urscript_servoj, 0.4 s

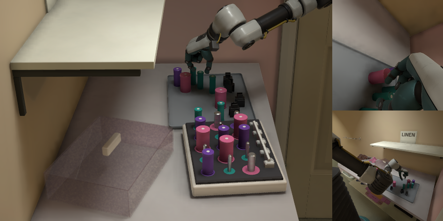R joints -13 49 88 8 -68 61, 317 -622 102, -22 -16 -96, 58 -81 0, 16, tips 15 25 125, 15 69 125, 6 43 74, -10 40 66, -22 39 60. Torso joints 435. Base. Camera 1256 706 826, -46 -75 -47, -85 53 -3
servoj([-0.2269, 0.8589, 1.5339, 0.1357, -1.1836, 1.0630])
rq_move(212)
set_thumb([0.015, 0.025, 0.125])
set_index([0.015, 0.069, 0.125])
set_middle([0.006, 0.043, 0.074])
set_ring([-0.010, 0.040, 0.066])
set_little([-0.022, 0.039, 0.060])
set_torso([0.435])
set_base([0.000, 0.000, 0.0000])

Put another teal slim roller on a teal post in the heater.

servoj([-0.3734, 0.9877, 1.4407, 0.2409, -0.9573, 1.1063])
rq_move(213)
set_index([0.015, 0.068, 0.125])
set_middle([0.006, 0.044, 0.075])
set_ring([-0.010, 0.041, 0.065])
set_little([-0.021, 0.039, 0.060])
set_base([0.000, 0.000, 0.0001])
